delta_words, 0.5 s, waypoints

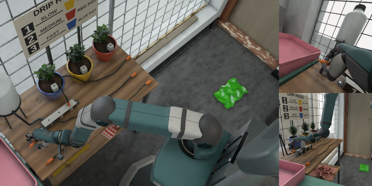R -314 1413 451, -57 80 -17, -76 -45 46, 0, tips 18 34 106, 18 56 108, 5 37 70. Camera 1487, 11 88 46, 99 -12 0

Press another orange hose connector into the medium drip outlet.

R right 12 up 32 away 52 tipaway 31 ccw 6 tipleft 1t503523484i505478483m500500500
